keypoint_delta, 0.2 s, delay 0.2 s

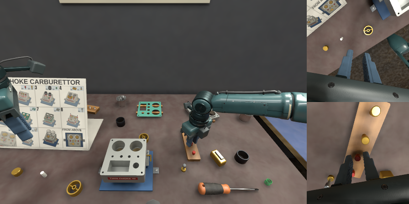R 160 480 360, -1 100 1, 86 0 51, 22. L -306 254 221, 0 100 0, 65 0 -76, 22. Base. Head 0 37. Camera 521, 0 60 80, 100 0 0

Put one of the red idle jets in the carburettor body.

R500502500512500507488500493 L500500500 B500500500
